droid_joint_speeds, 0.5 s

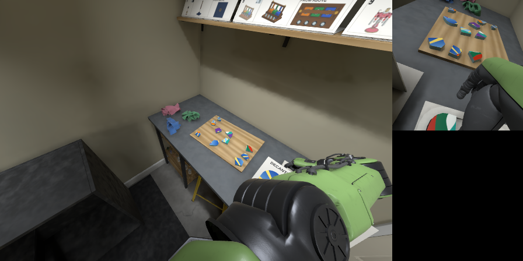R joints -56 63 29 69 74, 35 -662 93, 1 22 -97, 100 -8 0, 40, tips 15 9 125, 15 84 125, 6 43 75, -10 40 66. Torso joints 825. Base. Head -40 45. Camera 112 -57 765, 54 -45 -71, -64 -77 0

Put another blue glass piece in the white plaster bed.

[0.23, 0.07, 0.08, -0.42, 0.03, 0.59, 0.000, 0.000, 0.000, 0.000, 0.000, 0.000, 0.000, 0.000, 0.000, 0.000, 0.000, 0.000, 0.000, 0.000, 0.000, 0.000, 0.00, 0.00]
